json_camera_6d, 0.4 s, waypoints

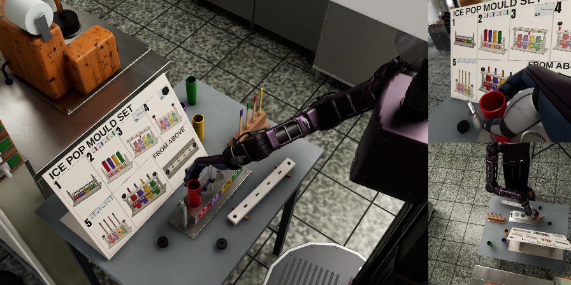R -53 119 1250, -46 88 14, -81 -48 34, 30, tips 13 17 105, 17 60 105, 3 60 105, -10 55 102, -23 57 92. Base. Camera 1220, 1 -60 -80
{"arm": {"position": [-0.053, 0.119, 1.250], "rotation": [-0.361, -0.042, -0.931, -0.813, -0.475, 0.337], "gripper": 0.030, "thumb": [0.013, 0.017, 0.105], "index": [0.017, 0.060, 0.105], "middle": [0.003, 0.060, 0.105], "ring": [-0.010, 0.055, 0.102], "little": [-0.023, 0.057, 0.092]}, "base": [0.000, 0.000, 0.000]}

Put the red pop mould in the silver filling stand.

{"arm": {"position": [-0.053, 0.144, 1.283], "rotation": [-0.362, -0.043, -0.931, -0.812, -0.476, 0.337], "gripper": 0.016, "thumb": [0.014, 0.026, 0.103], "index": [0.018, 0.056, 0.104], "middle": [0.003, 0.057, 0.105], "ring": [-0.010, 0.055, 0.102], "little": [-0.023, 0.057, 0.092]}, "base": [0.000, 0.000, 0.000]}
